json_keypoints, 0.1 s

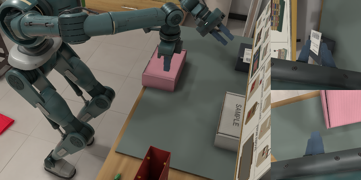R 564 -145 156, 0 0 -100, 0 100 0, 0. L 745 98 163, 82 -14 -55, -55 10 -83, 26. Base. Camera 754 -1030 851, -25 70 -67, 94 33 0
{"right": {"points": [564.2, -145.6, 275.7, 564.3, -155.0, 155.7, 564.2, -135.0, 155.8]}, "left": {"points": [646.3, 114.6, 229.5, 732.2, 100.4, 143.9, 757.3, 96.0, 182.0]}, "base": [0.0, 0.0, 0.000]}

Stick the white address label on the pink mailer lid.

{"right": {"points": [564.6, -145.8, 275.7, 564.4, -155.2, 155.6, 564.4, -134.9, 155.7]}, "left": {"points": [663.0, 111.6, 224.0, 753.7, 96.1, 143.6, 776.4, 91.8, 183.1]}, "base": [0.0, -0.1, 0.000]}
